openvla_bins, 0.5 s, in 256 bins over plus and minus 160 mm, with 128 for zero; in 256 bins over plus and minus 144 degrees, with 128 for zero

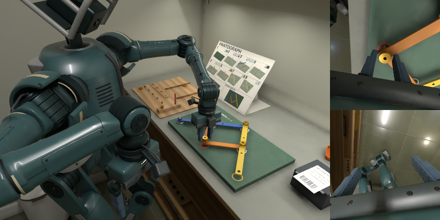R -60 188 554, 2 85 52, -58 44 -69, 110. L 164 111 991, 3 85 52, 91 -24 34, 34. Base. Camera 676, -3 -86 -52

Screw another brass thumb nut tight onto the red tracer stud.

128 128 128 128 128 128 255 128 128 129 127 95 108 78 128 128 128
